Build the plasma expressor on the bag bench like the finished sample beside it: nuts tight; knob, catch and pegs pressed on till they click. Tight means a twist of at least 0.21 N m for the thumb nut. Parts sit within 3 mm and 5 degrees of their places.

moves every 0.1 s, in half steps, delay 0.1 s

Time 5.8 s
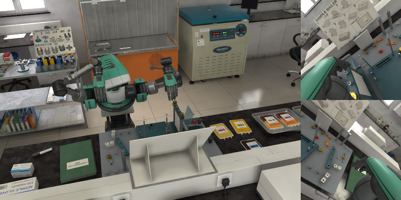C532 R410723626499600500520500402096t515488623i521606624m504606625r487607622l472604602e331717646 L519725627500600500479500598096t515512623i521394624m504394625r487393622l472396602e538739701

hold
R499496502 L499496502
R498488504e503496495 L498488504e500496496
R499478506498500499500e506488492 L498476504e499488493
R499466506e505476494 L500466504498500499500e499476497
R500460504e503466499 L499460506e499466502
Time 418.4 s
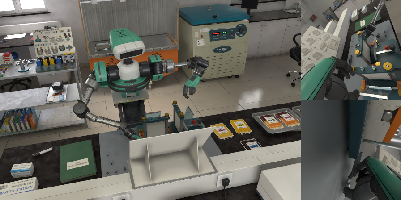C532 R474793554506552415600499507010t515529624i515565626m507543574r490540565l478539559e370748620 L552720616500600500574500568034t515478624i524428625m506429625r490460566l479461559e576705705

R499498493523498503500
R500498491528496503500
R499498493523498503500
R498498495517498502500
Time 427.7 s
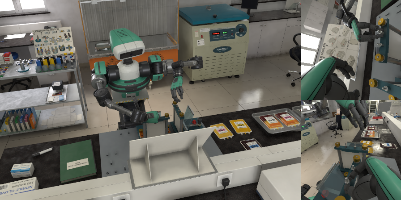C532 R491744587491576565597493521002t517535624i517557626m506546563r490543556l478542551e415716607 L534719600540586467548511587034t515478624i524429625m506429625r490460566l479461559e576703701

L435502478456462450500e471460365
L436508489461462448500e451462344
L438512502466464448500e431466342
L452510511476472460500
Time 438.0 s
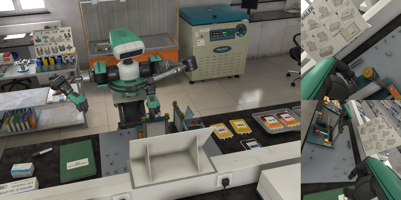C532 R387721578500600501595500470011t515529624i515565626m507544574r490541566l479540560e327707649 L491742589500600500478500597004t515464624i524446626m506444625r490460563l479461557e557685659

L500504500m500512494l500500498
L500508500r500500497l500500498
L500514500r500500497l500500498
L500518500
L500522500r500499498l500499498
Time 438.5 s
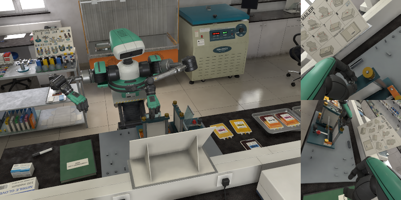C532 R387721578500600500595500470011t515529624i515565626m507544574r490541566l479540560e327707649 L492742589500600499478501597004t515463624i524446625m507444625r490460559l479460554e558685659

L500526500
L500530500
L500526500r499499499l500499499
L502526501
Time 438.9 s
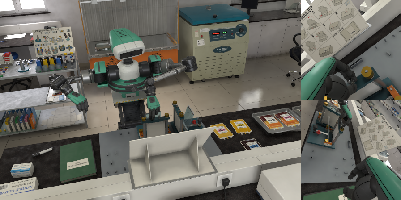C532 R387721579500600500595500470011t515529624i515565626m507544574r490541566l479540560e327707649 L491744589500600499478501597003t515464624i524447625m507444625r491459558l479459552e558686658

L502522501
L502514501m499511495r500499499l500499499
L502510501t501488496i499506498m499506498
Lt500501500i500501500m500501500r500500501l500501500
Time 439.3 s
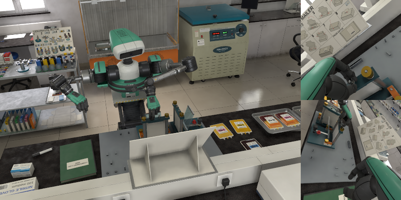C532 R387721579500600500595500470011t515529624i515565626m507544574r490541566l479540560e327707649 L491744589501600499478501597004t515464624i524446625m507443625r490458557l478458551e558686658

L502510501i500499500m500499500r500501501l500501501
Lt500502500i499498500m500498500
Lt500502500i499497500m500498500
Lt500502500i500497500m500497500
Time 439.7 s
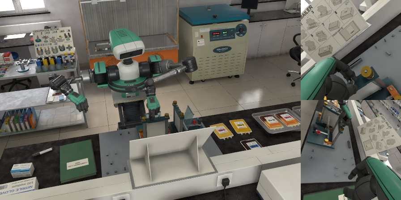C532 R387721578500600500595500470011t515529624i515565626m507544574r490541566l479540560e327707649 L491744589500600500478500598007t515466624i524446625m507442625r490459557l478459552e558686658

L502506501t500505500i500490500m500494500r500500502l501500501
Lt500503500i500489500m500493500r500500504l501502503
Li500488500m500493500r500501503l501502504
Li500491501r500500502
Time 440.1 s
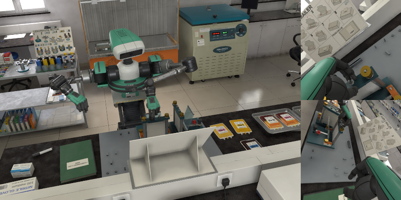C532 R387721578500600500595500470011t515529624i515565626m507544574r490541566l479540560e327707649 L491745589500600500478500598016t515470624i523440624m507438624r490459559l478459553e558687658

L501498498i500495501m500496501r500500502l501501503
L500488500i500502501r500500502
L500484500i500505500m499498502r500500502l500500502
Lm500503501r500500502l500500502
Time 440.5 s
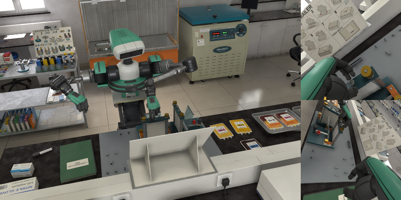C532 R387721578500600501595500470011t515529624i515565626m507544574r490541566l479540560e327707649 L491744589500600500478500597023t515470624i524432626m507433625r490459562l479461557e558686658

Lm500504500r500500502
Lr500500502
Lr500500502
hold
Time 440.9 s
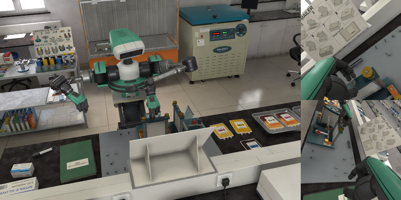C532 R387721578500600500595500470011t515529624i515565626m507544574r490541566l479540560e327707649 L491743589500600500478500597019t515470624i524436625m506436625r490460565l479461559e558686659

hold
L501502503t500498500i500502500m500503500
Lt500495500i500505500m500505500
Lm500505500
Lt500495500i500505500m500505500
Lt500496500i500505500m500505500
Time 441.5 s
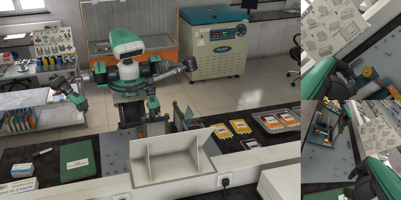C532 R387721578500600500595500470011t515529624i515565626m507544574r490541566l479540560e327707649 L492743589500600500478500597011t515467624i524440625m506440626r490460566l479461559e558686659

L500500500t500496500i500501500m500503500
Lt501495498i499503499m500503498
Lt502484494i498507497m499507496r500500497l500499498
Lt503475489i498513495m499512493l501500497
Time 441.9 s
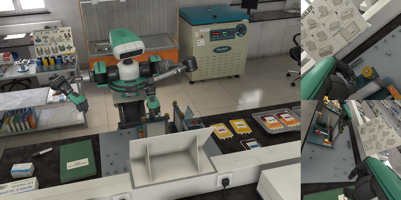C532 R387721578500600500595500470011t515529624i515565626m507544574r490541566l479540560e327707649 L492743589500600500478500597007t515464624i524442626m507443626r490460566l479461559e558686659

Lt503474488i498514494m499513493r500500497l501499497
L500500500t503474488r500500497l501499497
L500502500t503475489m499513494r500500497
L498506499r500500497l500500498
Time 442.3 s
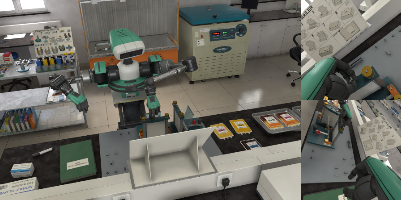C532 R387721578500600500595500470011t515529624i515565626m507544574r490541566l479540560e327707649 L492743589500600500478500597003t515462623i525444625m506444625r490459562l479460555e558686659

L499512497r500500497l500500498
L501516498
L500520500r500499497l500499498
L501524498
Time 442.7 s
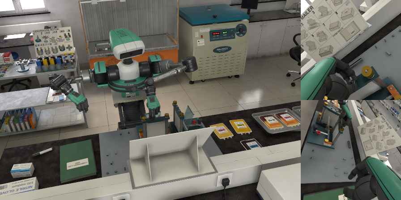C532 R387721579500600500595500470011t515529624i515565626m507544574r490541566l479540560e327707649 L492744589500600499478501597002t515462624i525444624m505446624r490460559l479460553e558686659

L501528498
L501528498r499499499l500499499e496500495
L501520498e496496498
L501510498t502481492i497509497m500508496e498498499
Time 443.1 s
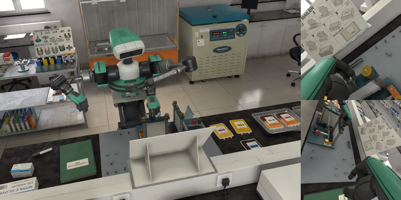C532 R387721579500600500595500470011t515529624i515565626m507544574r490541566l479540560e327707649 L492744589501600498478502597002t515462623i525445624m505446624r490458557l478459551e558686659

L499508497t501493498i499503499m500503499r501500500
L501508498502500501500t500501500i500499500m500500499l500501501
Lt500501500m500499500
Lt500501500i500498500m500498500
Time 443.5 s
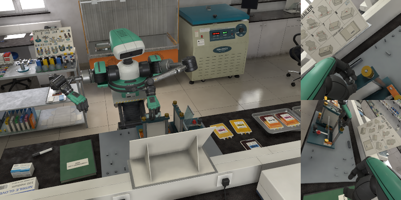C532 R387721578500600500595500470011t515529624i515565626m507544574r490541566l479540560e327707649 L492744589500600500478500597005t515464624i525443625m505445624r491458557l478459552e558686659

Lt500502500i500498500m500497501
Lt500504500i500495500m500493501r500501502l501500501
Lt500505500i500493501m501492501r499501504
L500502500i500492501m501492501l501501505
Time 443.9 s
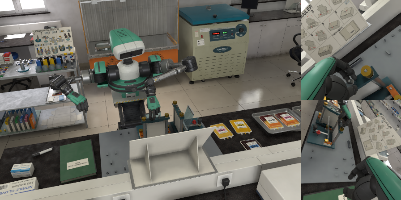C532 R387721578500600500595500470011t515529624i515565626m507544574r490541566l479540560e327707649 L491745589500600500478500597011t515467624i525441624m505441624r491459558l478459552e558686659

Li499492501m501494501r499499504
Li499493501m502496501r500501505l500501503
L500494500i499497501r500501505l500500502
L500486500i500503500m502496501r500501503l500500502
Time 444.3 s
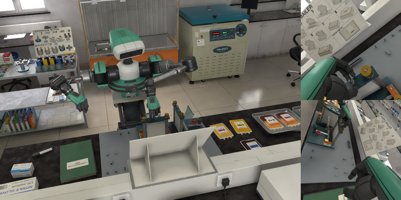C532 R387721578500600500595500470011t515529624i515565626m507544574r490541566l479540560e327707649 L492745589500600500478500597021t515470624i524432625m506436624r490460564l479461557e558686659

L500486500m500498501
L500492500m499502500
Ll500500501
hold
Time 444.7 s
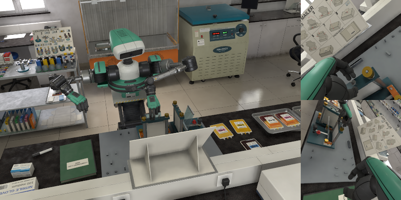C532 R387721578500600500595500470011t515529624i515565626m507544574r490541566l479540560e327707649 L491743589500600500478500597020t515471624i524436625m507434626r490460566l479460559e558685659

Lm500501500
L500488500
L500466500
L507448504500504500500
L521442511500512500500
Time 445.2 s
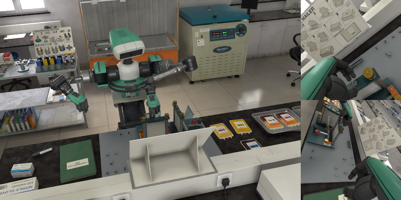C532 R387721578500600501595500470011t515529624i515565626m507544574r490541566l479540560e327707649 L492740589500600500478500597020t515471624i524436625m506436625r490460566l478460559e558685659

L548446520500526500500
L577452533500540500500e561522595
L601460544500554500500
L616468549500562500500
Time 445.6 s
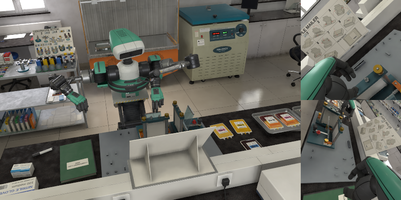C532 R387721578500600501595500470011t515529624i515565626m507544574r490541566l479540560e327707649 L499729593500600500494500600020t515471624i524436625m506436625r490460566l478460559e565686670

L622476552500566500500
L624482551500566500500
R500500500 L622486552501564498500
L620486551501560498500
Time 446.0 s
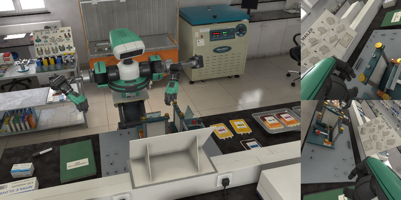C532 R387721578500600500595500470011t515529624i515565626m507544574r490541566l479540560e327707649 L522724603499600500536501593020t515471624i524436625m506436625r490460566l478460559e575698694

L610486548501552498500
L598488542503540499500
L577492533503530499500
L558494523503520499500
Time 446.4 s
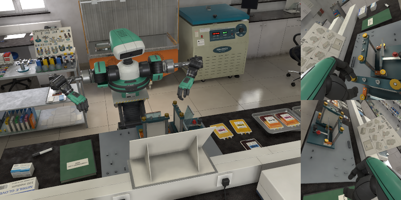C532 R387721578500600500595500470011t515529624i515565626m507544574r490541566l479540560e327707649 L544721613499600499567501575020t515471624i524436625m506436625r490460566l478460559e576704704

L536496514501512498500
L517498507
hold
hold
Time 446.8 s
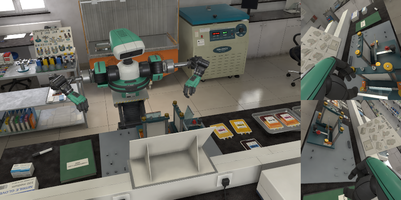C532 R387721578500600500595500470011t515529624i515565626m507544574r490541566l479540560e327707649 L553720616499600500574501567020t515471624i524436625m506436625r490460566l478460559e576705706

hold
hold
hold
hold
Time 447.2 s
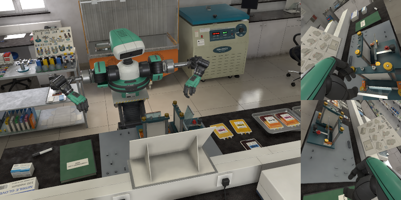C532 R387721578500600501595500470011t515529624i515565626m507544574r490541566l479540560e327707649 L553720616499600500574501568020t515471624i524436625m506436625r490460566l478460559e576705705

hold
hold
hold
hold
